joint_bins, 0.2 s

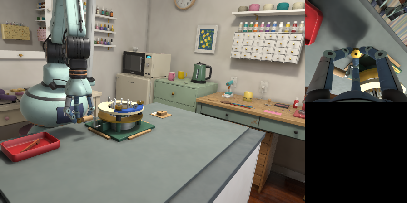R joints 20 23 121 4 30 -121, 383 -143 63, 1 0 -100, -14 99 0, 21, tips 0 -18 146, 16 9 147, -17 9 147. Torso joints 310. Base. Camera 1036 -553 334, -59 76 -25, 78 63 7

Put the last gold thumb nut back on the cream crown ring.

128 116 126 127 142 129 12 128 128 128 128 128 128 128 128 128 128 128 128 128
